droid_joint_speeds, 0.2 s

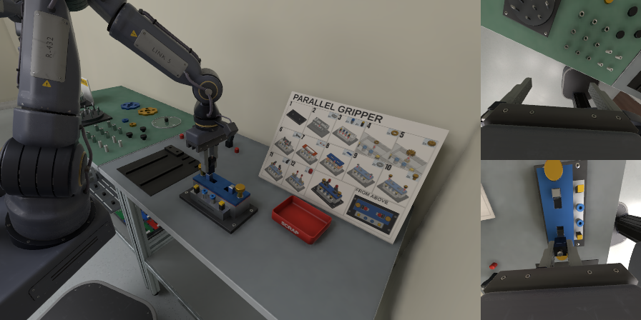R joints -37 34 -86 113 26 52 52, 342 -394 110, 0 1 -100, -94 34 0, 21. L joints -1 12 -3 93 -20 74 3, 434 297 230, 0 0 -100, 0 -100 0, 110. Torso joints 527. Base. Camera -172 -666 494, 80 28 -53, 35 -94 4

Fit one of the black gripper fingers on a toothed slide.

[0.09, 0.01, 0.08, 0.02, 0.03, -0.06, -0.03, 1.00, 0.00, 0.00, 0.00, 0.00, 0.00, 0.00, 0.00, 0.00, 0.000, 0.000, 0.000, 0.00]
